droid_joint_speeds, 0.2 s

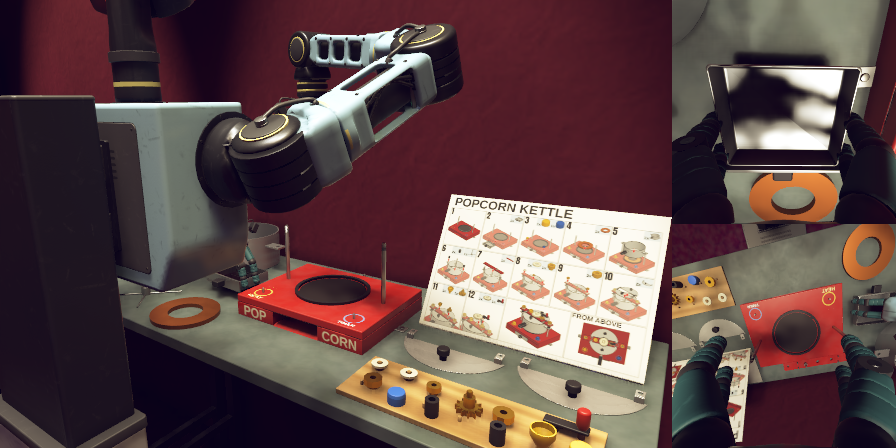R joints 117 23 -91 97 116 -96 -3, 409 -28 1169, 0 0 -100, 20 98 0, 112, tips 19 -66 131, 19 66 131, -19 66 131, -19 -66 131. L joints 74 60 -95 103 -102 73 -49, 453 276 863, 0 -1 -100, -7 -100 1, 112, tips 19 66 130, 19 -67 130, -19 -68 129, -19 66 130. Torso joints 738. Base. Camera -364 -626 1301, 79 56 -25, 57 -82 -1

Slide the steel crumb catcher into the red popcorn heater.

[0.10, 0.73, -0.34, 0.63, -0.08, 0.22, 1.31, 0.00, 0.000, 0.000, 0.000, 0.000, 0.000, 0.000, 0.000, 0.000, 0.000, 0.000, 0.000, 0.000, 0.15, -0.05, 0.09, 0.60, 0.02, 0.29, 0.65, 0.08, 0.000, 0.030, -0.008, 0.000, -0.044, -0.006, 0.000, -0.045, -0.008, 0.000, 0.048, -0.008, 0.002, 0.000, 0.000, 0.00]
